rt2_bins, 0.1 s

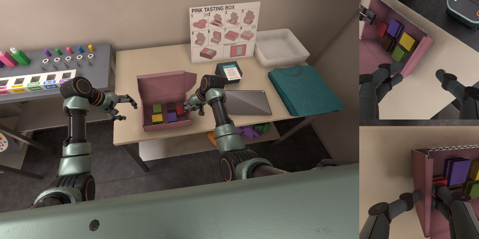R 554 -119 50, 15 29 -95, -4 96 28, 2, tips 0 -4 139, 12 14 147, -12 15 147. L 532 170 129, 13 -47 -87, -51 72 -46, 55, tips 0 37 146, 12 -35 147, -12 -36 147. Base. Camera 114 -8 747, 49 -6 -87, -13 -99 0

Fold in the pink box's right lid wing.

0 128 128 130 128 128 128 255 128 124 131 128 134 131 128 134 131 130 122 125 137 122 111 154 128 123 128 128 130 128 128 132 128 128 128 128
